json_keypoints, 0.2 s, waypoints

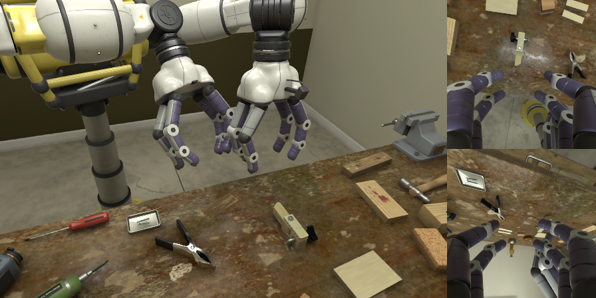R 755 99 1093, 62 -2 -79, -2 100 -4, 97, tips 29 -67 235, 29 55 235, -29 43 234, -29 -55 235. L 841 236 1084, 19 -6 -98, -11 -99 4, 100, tips 29 69 235, 29 -57 235, -29 -57 235, -29 48 235. Camera 1258 -235 1534, -64 50 -58, 59 81 4
{"right": {"points": [680.9, 100.9, 1187.6, 756.0, 40.1, 1095.4, 753.6, 157.0, 1090.7], "thumb": [29.5, -67.4, 234.7], "index": [29.5, 55.1, 234.7], "middle": [-29.5, 42.8, 234.0], "ring": [-29.5, -54.8, 234.7]}, "left": {"points": [818.1, 242.5, 1201.4, 835.1, 176.1, 1086.0, 847.7, 295.3, 1081.7], "thumb": [29.5, 68.6, 234.9], "index": [29.5, -56.9, 234.8], "middle": [-29.5, -56.9, 234.8], "ring": [-29.5, 48.2, 235.0]}}

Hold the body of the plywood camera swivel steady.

{"right": {"points": [704.0, 139.2, 1160.1, 787.9, 88.6, 1075.8, 788.0, 184.9, 1073.2], "thumb": [29.5, -55.4, 234.7], "index": [29.5, 43.1, 234.7], "middle": [-29.5, 40.8, 235.0], "ring": [-29.5, -42.8, 234.7]}, "left": {"points": [859.2, 233.5, 1187.7, 884.2, 178.8, 1072.6, 898.3, 276.9, 1071.7], "thumb": [29.5, 56.6, 235.0], "index": [29.5, -44.9, 234.8], "middle": [-29.5, -44.9, 234.8], "ring": [-29.5, 35.2, 235.0]}}
